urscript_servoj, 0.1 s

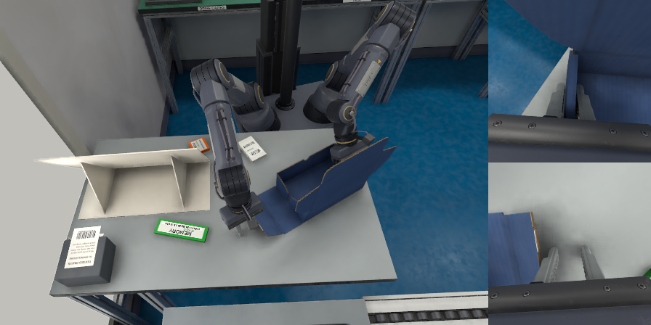R joints 16 31 9 73 -20 66 -19, 563 -344 17, 16 7 -98, 25 -97 -3, 34. L joints -30 28 9 107 -65 52 91, 487 45 26, 55 14 -82, 26 -97 1, 15. Torso joints 359. Base. Camera 946 -422 891, -58 13 -81, 26 96 -4
servoj([0.2782, 0.5331, 0.1490, 1.2706, -0.3509, 1.1566, -0.3271]) # right
rq_move(177) # right
servoj([-0.5167, 0.4916, 0.1597, 1.8745, -1.1284, 0.9148, 1.5967]) # left
rq_move(221) # left
set_torso([0.359])
set_base([0.000, 0.000, 0.0000])

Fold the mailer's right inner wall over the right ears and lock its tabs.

servoj([0.3193, 0.5398, 0.1961, 1.2492, -0.2362, 1.2167, -0.3606]) # right
servoj([-0.5276, 0.5060, 0.1420, 1.8895, -1.1729, 0.9047, 1.6423]) # left
set_base([0.000, 0.000, -0.0001])
